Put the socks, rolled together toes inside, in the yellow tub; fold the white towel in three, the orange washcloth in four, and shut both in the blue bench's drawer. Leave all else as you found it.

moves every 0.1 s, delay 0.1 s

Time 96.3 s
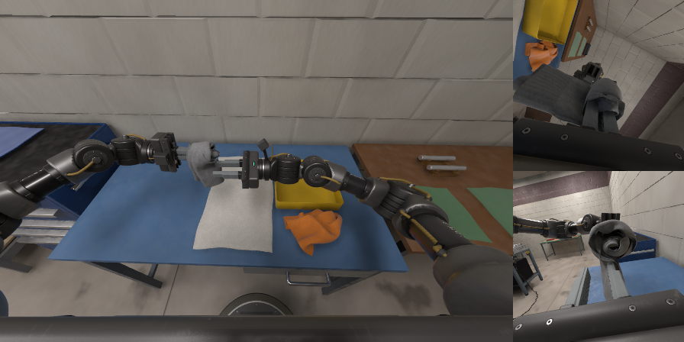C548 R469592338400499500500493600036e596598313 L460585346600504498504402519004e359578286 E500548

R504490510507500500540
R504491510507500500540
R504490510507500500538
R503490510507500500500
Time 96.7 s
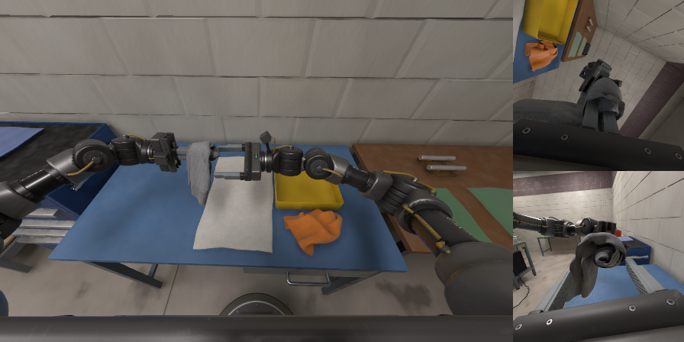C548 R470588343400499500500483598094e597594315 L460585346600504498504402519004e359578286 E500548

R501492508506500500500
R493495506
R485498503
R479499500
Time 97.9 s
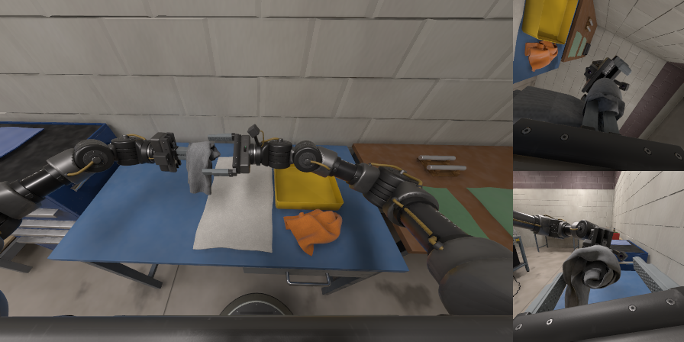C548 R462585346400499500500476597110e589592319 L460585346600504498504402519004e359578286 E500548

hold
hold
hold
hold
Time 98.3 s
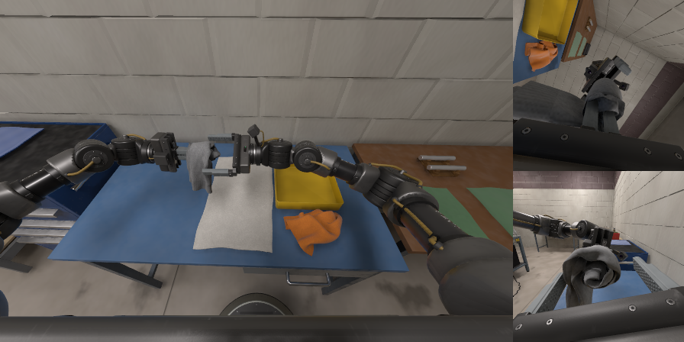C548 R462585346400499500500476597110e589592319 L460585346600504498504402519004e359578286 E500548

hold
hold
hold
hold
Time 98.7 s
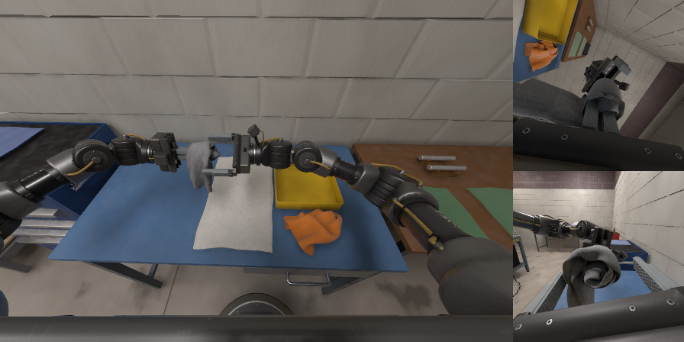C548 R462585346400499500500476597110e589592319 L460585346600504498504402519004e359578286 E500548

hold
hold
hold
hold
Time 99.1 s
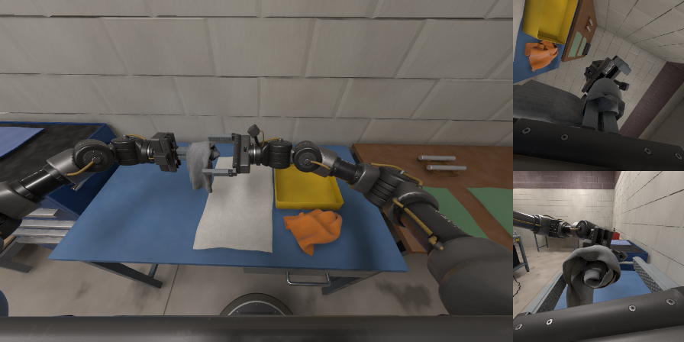C548 R462585346400499500500476597110e589592319 L460585346600504498504402519004e359578286 E500548

hold
hold
hold
R500500499500500500460 L500500500500500500520
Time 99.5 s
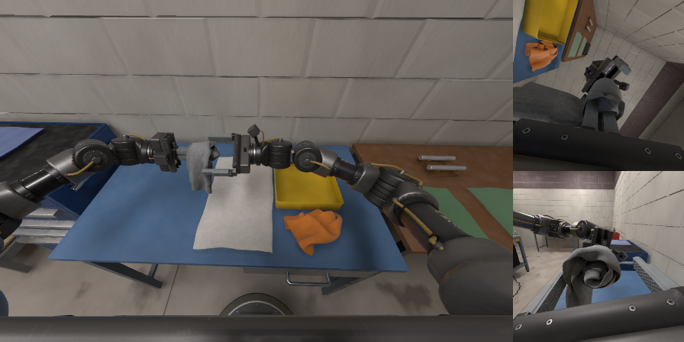C548 R462585346400499500500476597110e589592319 L460585346600504498504402519004e359578286 E500548

R500500499500500500460
R500499500500500500460
R500499500500500500460
R500500500500500500460
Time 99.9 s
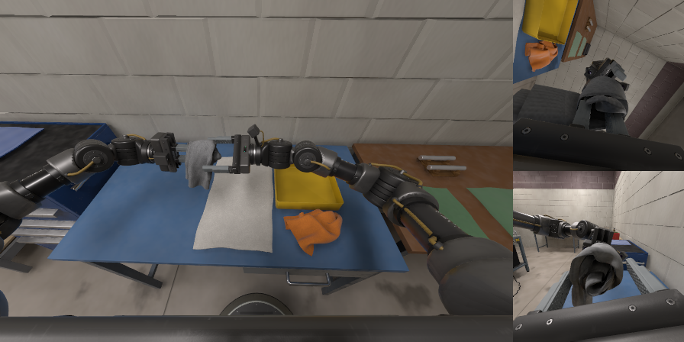C548 R462585346400499500500476597082e589592319 L460586346600504498504402519022e359578286 E500548

R500500500500500500490
R500500500500500500490
R500500499500500500490
R500500498500500500490
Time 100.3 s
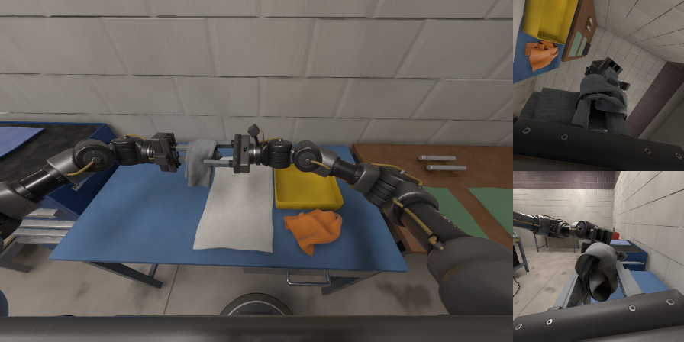C548 R462585346400499500501476597045e589592319 L460586346600504497504402519023e359578286 E500548

R500500497500499500490
R500500498501499500490
R499500498501499500490
R498500497500499500490
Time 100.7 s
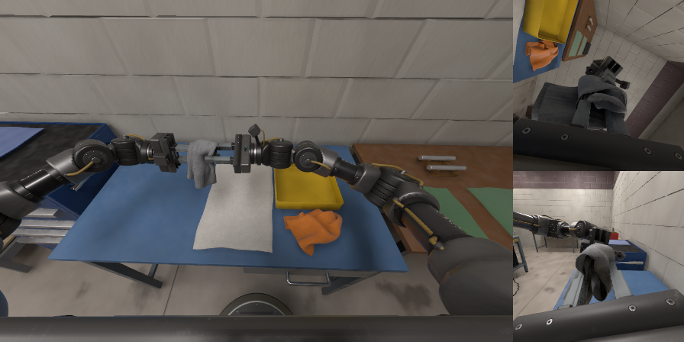C548 R463585347400499501501476597031e589592319 L460586346600504497505402519023e359578286 E500548

R498500496500499500490
R498500496501499500490
R498500496501498500490
R497500495500498500490
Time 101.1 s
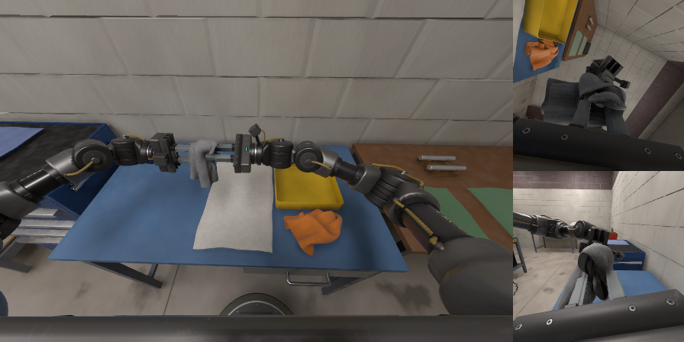C548 R463585347400499502502476597021e590592319 L460586345600504497505402519023e359578286 E500548

R497500495500498500490
R497500494501498500490
R497500494501498500490
R497500494500498500491
hold
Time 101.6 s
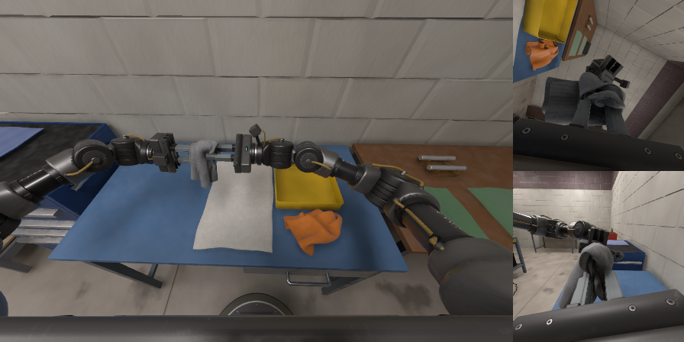C548 R463585347400499502502476597018e590592318 L460586345600504497504402519023e359578286 E500548

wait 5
L502499503500499500495
L499499503
L497499503500498500495
L495500502
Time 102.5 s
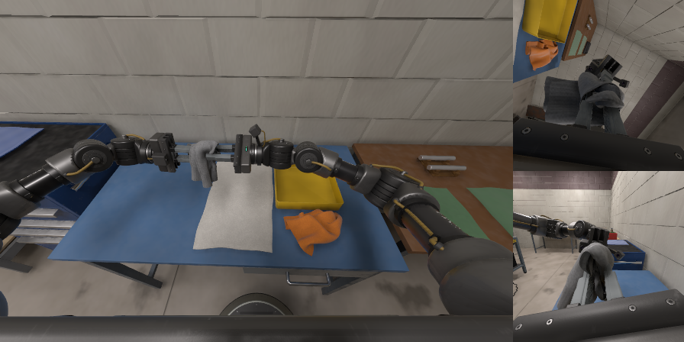C548 R463585347400499502502476597018e590592318 L459585345600504496504402519018e359578286 E500548

L494500502
R498499496 L492500502
L490500502
L484500501
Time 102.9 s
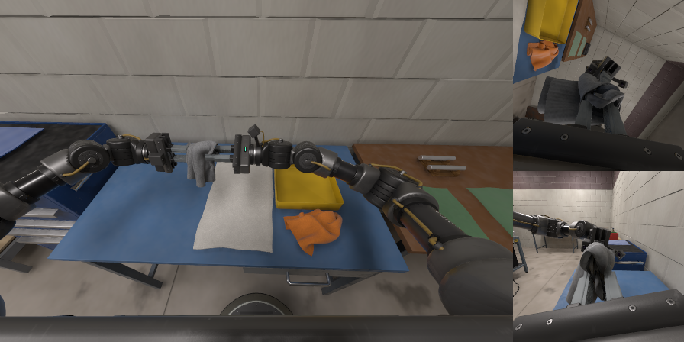C548 R462585346400499501501476597017e589592319 L456585346600504498504402519018e358578285 E500548

L479500500
L477500499
L477500499
L477500500
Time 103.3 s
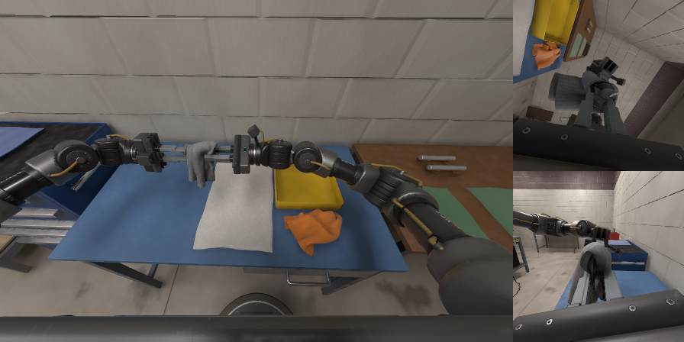C548 R462585346400499500500476597017e589592319 L447585346600504498504402519018e355576281 E500548

L479500500
L487500500
hold
hold
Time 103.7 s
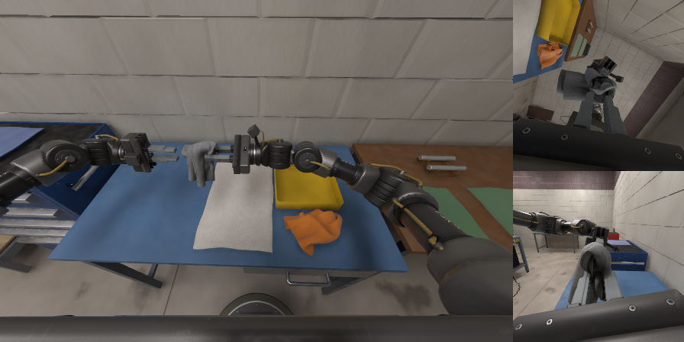C548 R462585346400499500501476597017e589592319 L440585346600504498504402519018e353574278 E500548

hold
hold
hold
hold
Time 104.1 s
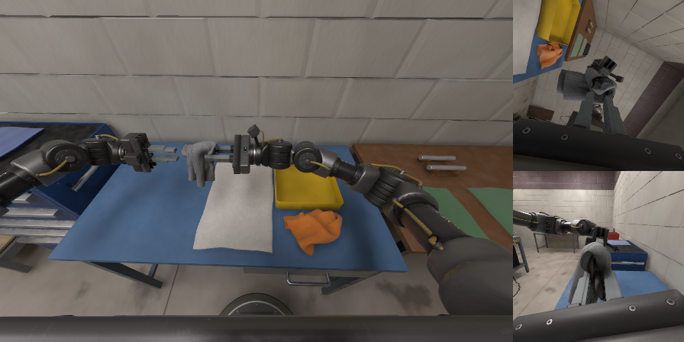C548 R462585346400499500501476597017e589592319 L440585346600504498504402519018e353574278 E500548

hold
hold
R513502506487501500500 L503510493506507505532
R526505512474503501500 L504520486512513510500
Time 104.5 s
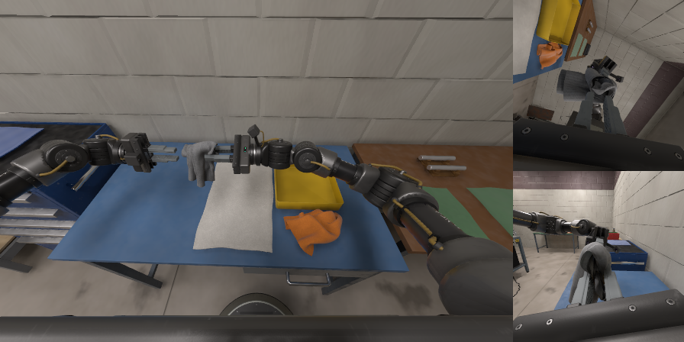C548 R462585346400499500501478597017e589592319 L440586345600505497505402518018e353574279 E500548

R533507515469504501500 L506523483515515512500
R533507514469504501500 L506523483515516513500
R532507513469504501500 L504523483515516513500
R532507515468505502500 L503524483515515512500e509475519
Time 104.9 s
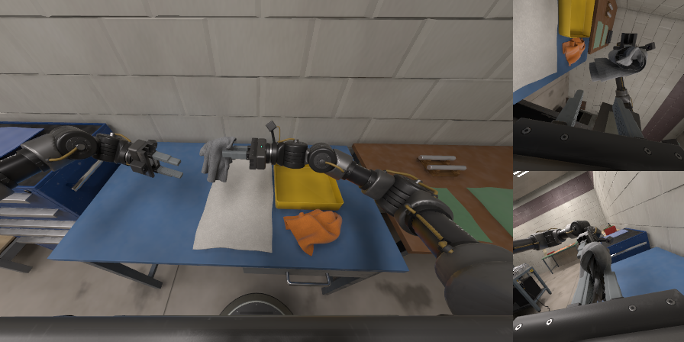C548 R476588352400499506506522597017e597595314 L442596338595524478523403493050e356566286 E500548

R534509517469507504500 L503524484515515512500e510476517
R537509518470508505500 L502523485515516512500e512480518
R540510519470509506500 L503524485515516513500
R541510520470509506500 L503524485515516513500
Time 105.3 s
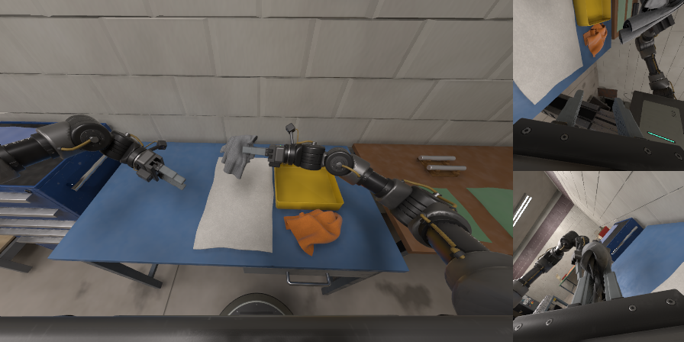C548 R492592360401499517512564576017e607599307 L444607332582546466535413465050e360557294 E500548

R541512519470509506500 L502524485514515513500
R540513519470509506500 L501523486514515512500
R539515519473510506500 L502523486515515512500
R540516520475512506500 L502523487515515512500
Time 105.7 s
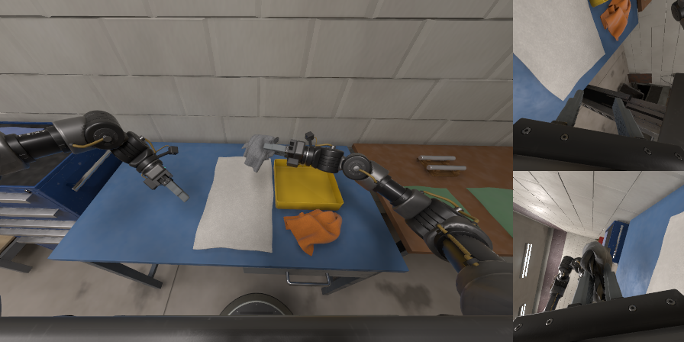C548 R509597368405500530513591540017e615602299 L445617325563567462538430440050e365552300 E500548

R541518520476513505500 L502523488515515512500
R541519520477513505500 L502522488515516512500
R541520519477513505500 L501522488514515512500
R541521519477513504500 L501522488515515512500e514494514
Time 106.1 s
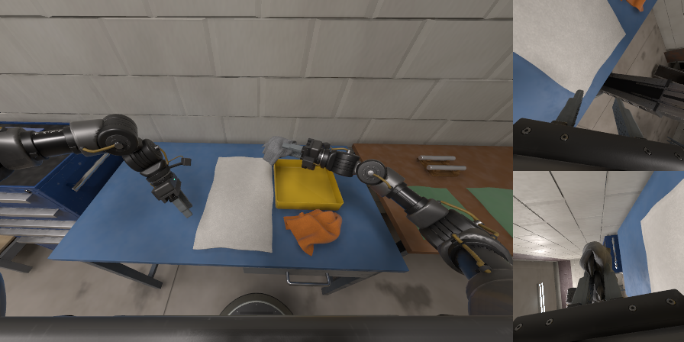C548 R527605377412507546510599504017e622603292 L445627320541585467532453418050e369550305 E500548

R540523519479513502500 L501522489515515512500
R539525518482513499500 L502521489515515512500
R539527517484513495500 L502521489515515512500
R539528517486513493500 L502521490515515512500
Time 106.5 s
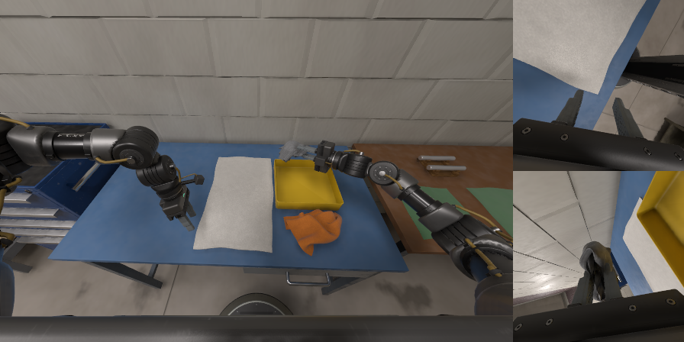C548 R544616385422521559506596474016e626602288 L446637315519596481519477404050e377549311 E500548

R540528517486513493500 L502521490515515512500
R536527515487512494500 L501519491513514511500
R522517509492508496500 L501511495508509506500
R508506503 L501504498
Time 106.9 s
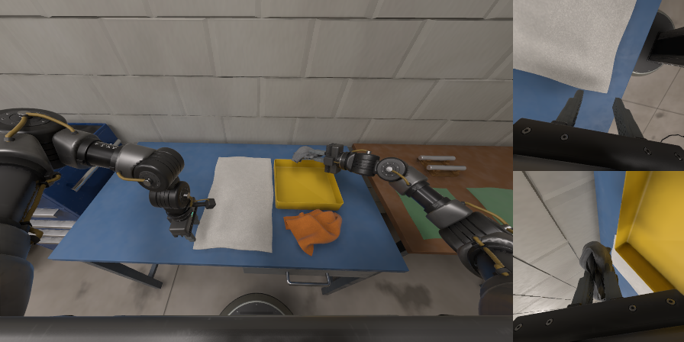C548 R560627391436539566508589455016e629599288 L447645311501600498499498400050e390552320 E500548

R500500500499501499500
L499500499500500500500
R499499500
Re502496502
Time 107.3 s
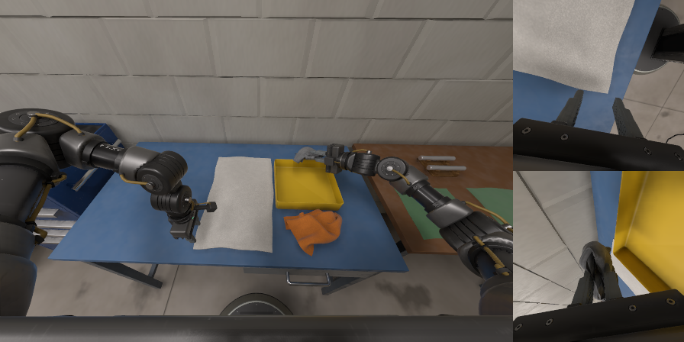C548 R561627392437540567508589454016e629599288 L447646311500600500498500400050e393553321 E500548

hold
hold
hold
hold
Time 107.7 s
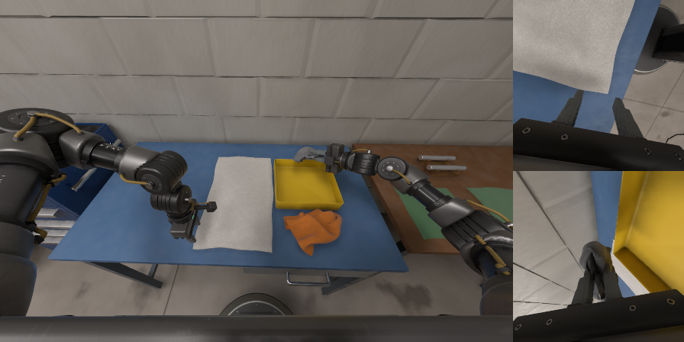C548 R560627392437540567508589454016e630597288 L447645311500600500498500400050e392553321 E500548

hold
L500500500
hold
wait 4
R500511500505494491500
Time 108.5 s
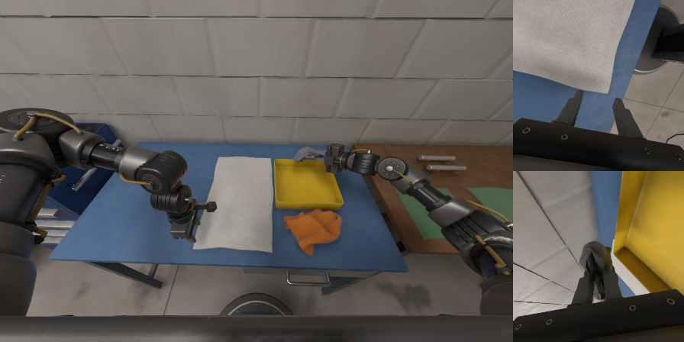C548 R560627392437540567508589454016e630597288 L447646311500600500498500400050e392553321 E500548

R501522500512489481500
R502526501514487478500
R502526501514486478500
R501527500514486477500
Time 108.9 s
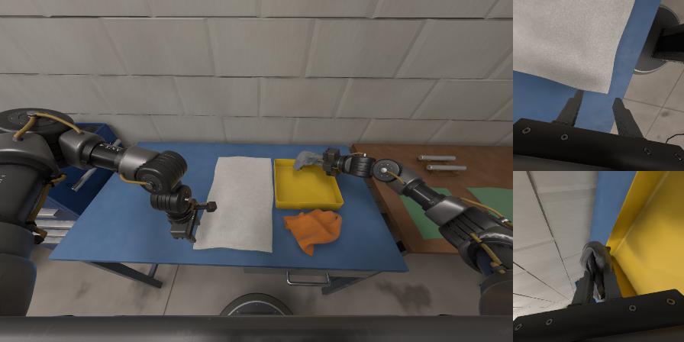C548 R561636392438545564537589473016e629597290 L447646311500600500498500400050e392553321 E500548

R501526500514487478500
R500524498511490482500
R497521496506494488500
R494516493501498494500
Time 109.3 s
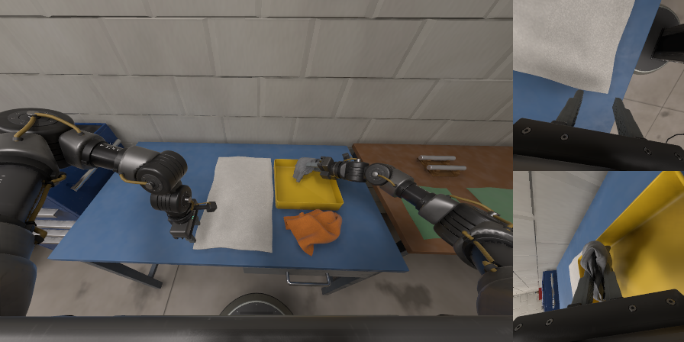C548 R561647392441552562564577497016e627597292 L447646311500600500498500400050e392553321 E500548

R492513491497501499500
R490508489494505504500
R489504489492507507500
R488503489491508509500
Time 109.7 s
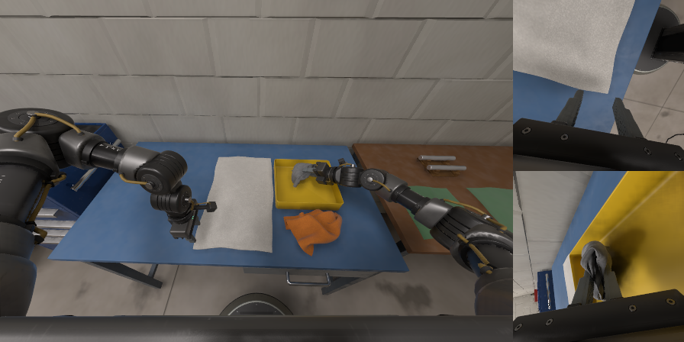C548 R557652388442554561562578490016e625599291 L447646311500600500498500400050e392553321 E500548

R488503488491508509500
R487502488491509509500
R488502489492508509500
R493501493495505506500
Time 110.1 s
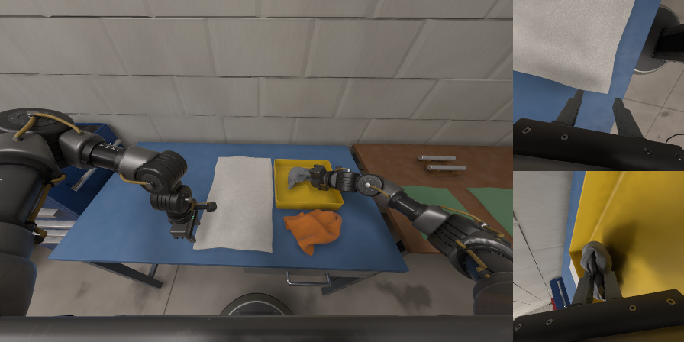C548 R552653383442554561549583472016e625603289 L447646311500600500498500400050e392553321 E500548

hold
R500500500499500500500
hold
hold
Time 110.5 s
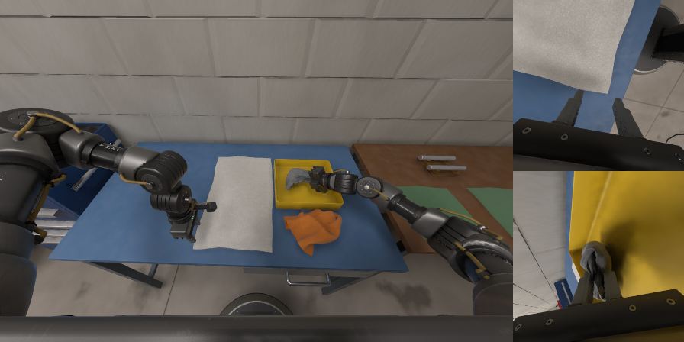C548 R551653382442554561545583468016e625604287 L447646311500600500498500400050e392553321 E500548

R500499500
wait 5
R500500500500500500540
R501499499500500500540
R501499499500500500540
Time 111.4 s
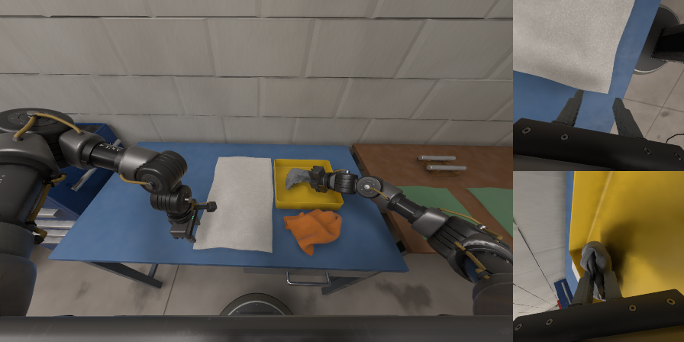C548 R551653382442554561545583469016e625604288 L447646311500600500498500400050e392553321 E500548

R501499499499500500528
R501499499
R502497498
R505493494
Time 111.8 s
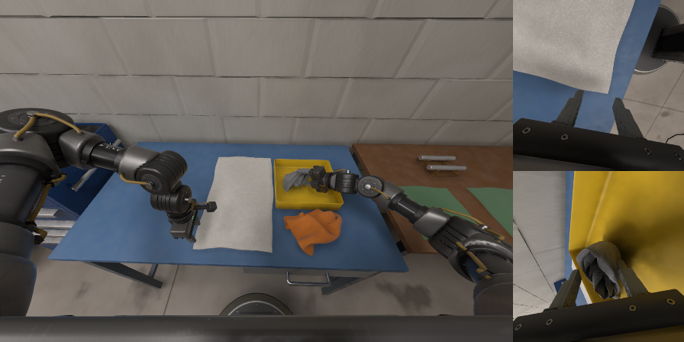C548 R551653381442555560545583468060e625604287 L447646311500600500498500400050e392553321 E500548

R509488489
R512486487
R512485487501499499500
R510480489505494493500
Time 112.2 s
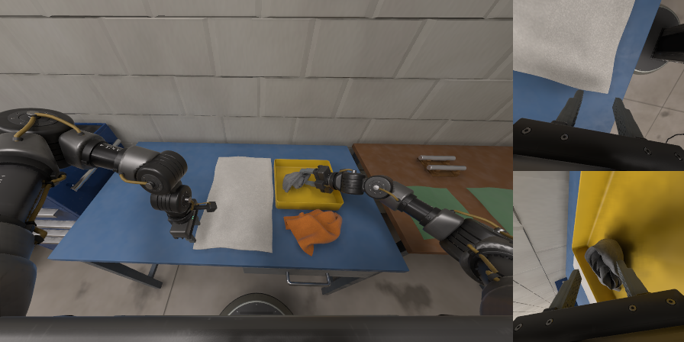C548 R555649378442555561545583468060e630601284 L447646311500600500498500400050e392553321 E500548

R509474491509488485500
R508469492512483479500
R507469493513482477500
R504480495508488485500
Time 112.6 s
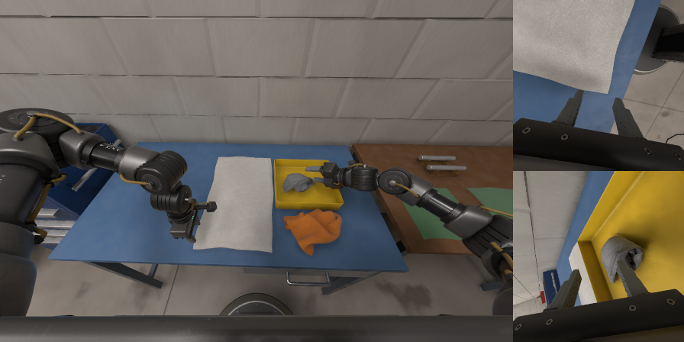C548 R559638373444559559564575486060e636592283 L447646311500600500498500400050e392553321 E500548

hold
hold
hold
hold
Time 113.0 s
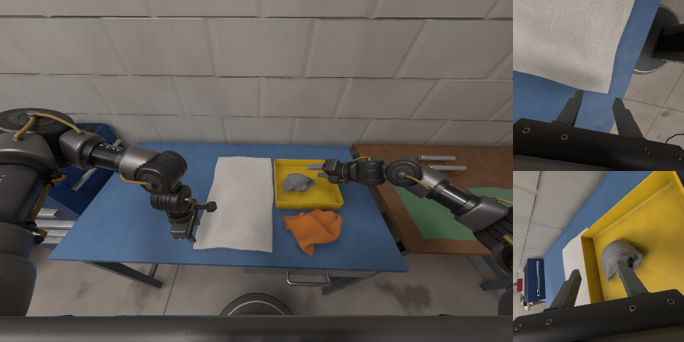C548 R560633372446562557575567498060e638588285 L447646311500600500498500400050e392553321 E500548

hold
hold
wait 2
R488499485501488493490
R475499470502476485500
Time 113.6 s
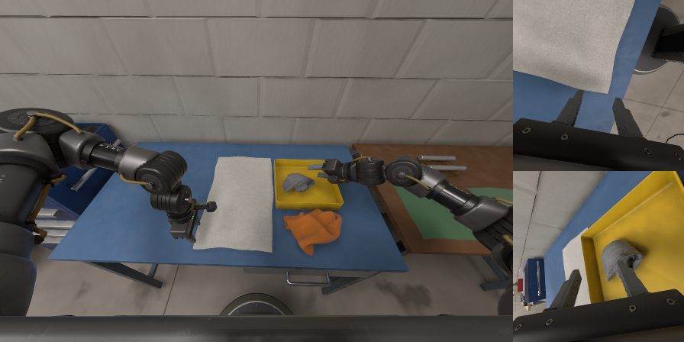C548 R560633372446562557574567498060e638588285 L447646311500600500498500400050e392553321 E500548

R470498464502472482500
R470499464501472482500
R472499464501471482500
R473499464501471482500
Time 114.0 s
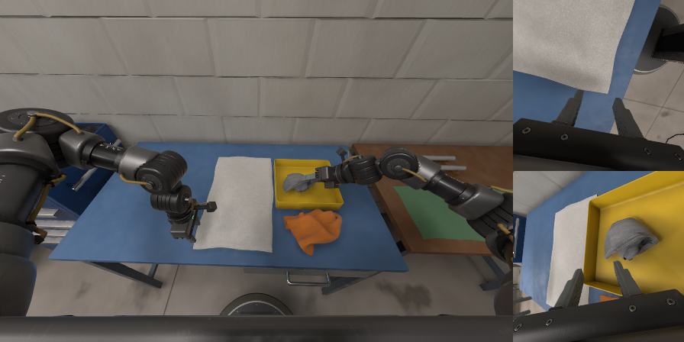C548 R549633358444574538583547530050e635583292 L447646311500600500498500400050e392553321 E500548

R473500464501471482500
R472501464500471482500e468483537
R471504463500472482500e465474539
R471508462501472482500e459468540
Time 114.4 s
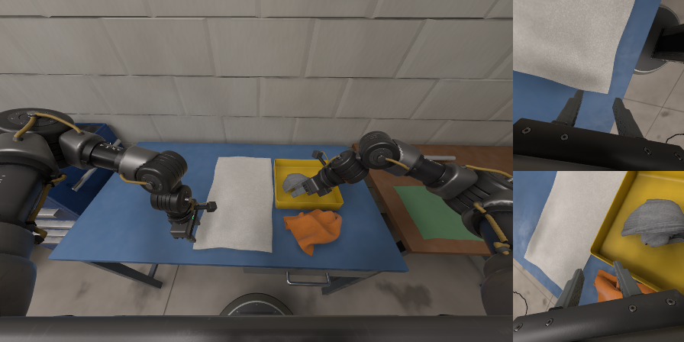C548 R537633343453587518572526564050e624577306 L447645311500600500498500400050e392553321 E500548

R471512462501472482500e450465540
R471514461501473483500e439464538
R471515461501473483500e429465534
R471516461501473483500e416467528
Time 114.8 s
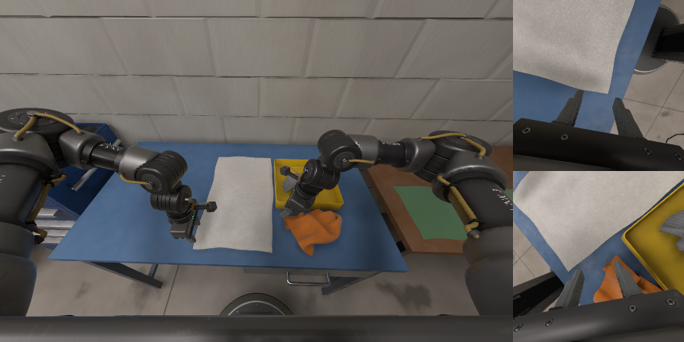C548 R524638326473596504544509589050e603563323 L447646311500600500498500400050e392553321 E500548

R471516461501473483500e406467521
R473515465501475484500e408476509
R483508478501484490500e442488502
Re479496499
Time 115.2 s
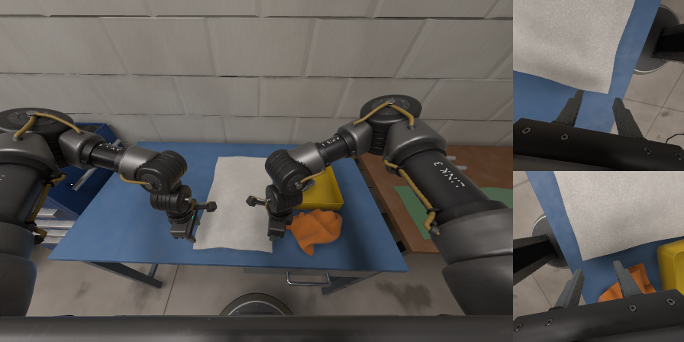C548 R513645310497600500507500600050e565550331 L447645311500600500498500400050e392552321 E500548

R502500499
hold
hold
hold
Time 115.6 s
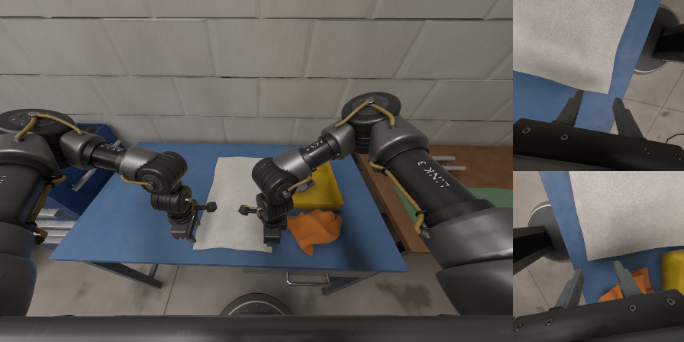C548 R511646308500600501502499600050e559550331 L447646311500600500498500400050e392553321 E500548

R497499499
R498499500
hold
R500500500
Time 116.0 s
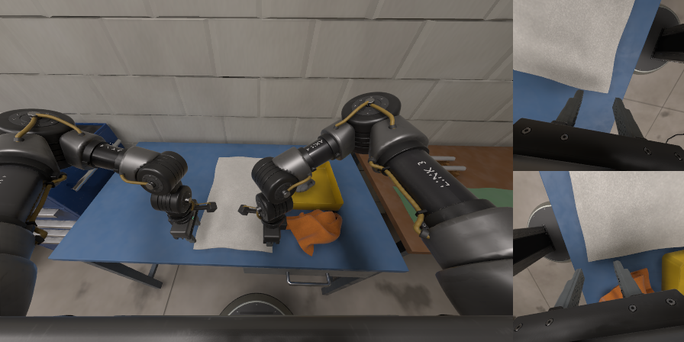C548 R511646308500600500502500600050e560550331 L447646311500600500498500400050e393553321 E500548

hold
hold
R499516497 L499516498
R499532495500501499500 L499532496500501500500
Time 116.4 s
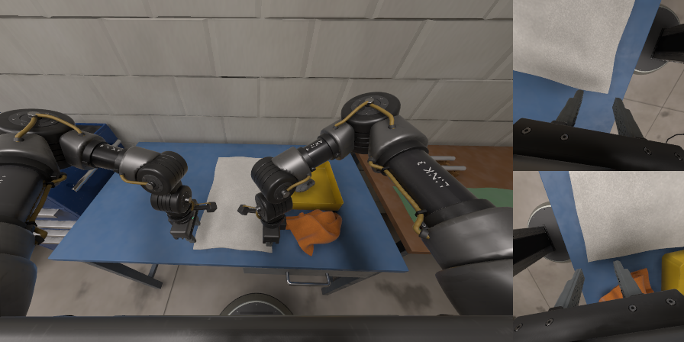C548 R510646308500600500502500600050e559550331 L447646311500600500498500400050e392553321 E500548

R498537495 L499537496e503530498
R498532497500501500500 L499532497500501500500e503524498
R499525497 L500525497500501500500
R500519498 L500518498
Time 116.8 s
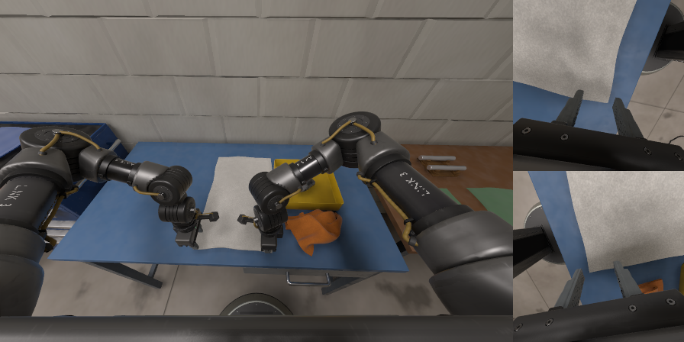C548 R510660306501600500504500600050e557562330 L446660309500600499497499400050e393564320 E500548

R500514498 L500514499
R500512499 L499512500
R500507500 L499507501
L500502500
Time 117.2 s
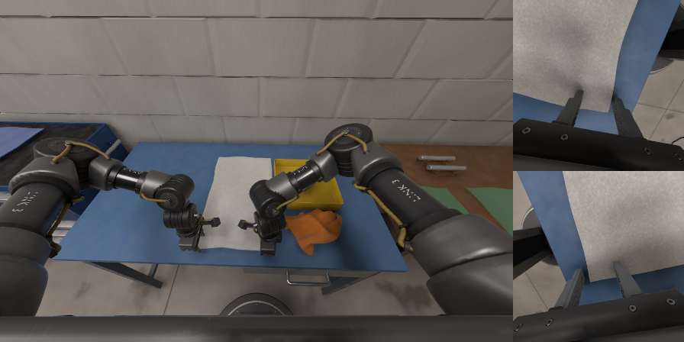C548 R509667306501600500504500600050e556568330 L446667309500600499497499400050e393570319 E500548

hold
hold
R501501501500500500460 L500501500500500500460
R500502501500500500460 L500501500500500500460
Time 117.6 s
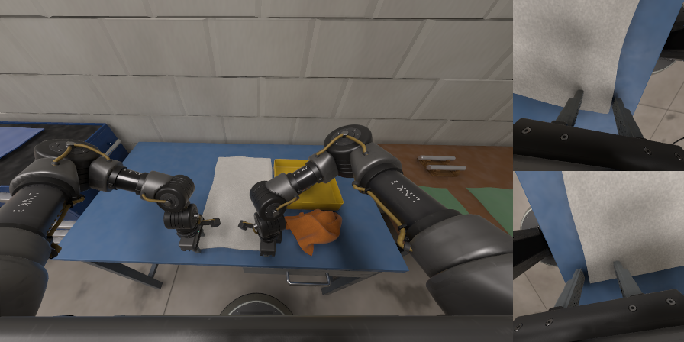C548 R509667306500600501504499600050e556568330 L446667309500600500497500400050e393570319 E500548

R500502500499501500460 L500501500500500500490
R500502499499500500490 L500501500500500500490
R501502499499500500490 L500501499499500500490
R501502499499500500493 L500501498499500500491
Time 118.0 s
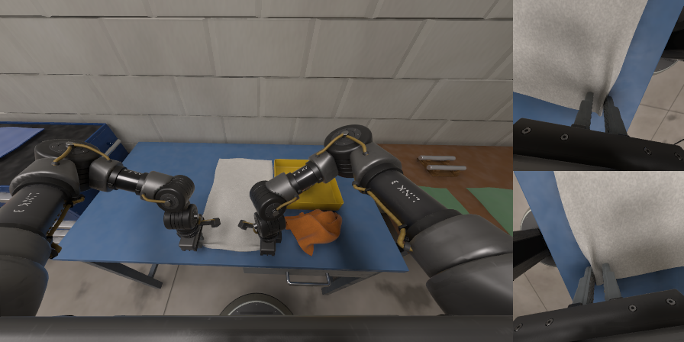C548 R509667306500600501504499600022e556568329 L446667309500600501497501400024e393570319 E500548

R501502501499500500490 L500501499499500500490
R501502500499500500492 L500501499499500500494
L500502500500500500493
R501502500500500500492 L500501500500500500493
